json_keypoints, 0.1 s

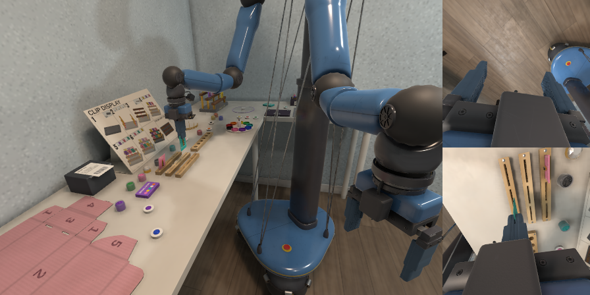R 510 -1 141, 1 1 -100, 78 -63 0, 1. L 307 677 146, 0 0 -100, 0 -100 0, 94. Base. Camera 626 856 473, -28 -86 -43, -94 34 -7
{"right": {"points": [509.1, -2.3, 260.7, 501.9, 5.0, 140.7, 517.9, -7.8, 140.7]}, "left": {"points": [307.3, 677.1, 265.8, 307.3, 620.0, 145.9, 307.3, 734.0, 145.7]}, "base": [0.0, 0.0, 0.000]}

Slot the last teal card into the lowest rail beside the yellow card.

{"right": {"points": [482.1, -47.1, 275.6, 478.5, -39.3, 155.5, 494.0, -52.0, 155.9]}, "left": {"points": [307.3, 676.6, 266.2, 307.2, 619.6, 146.2, 307.2, 733.6, 146.2]}, "base": [-0.1, -0.1, 0.000]}
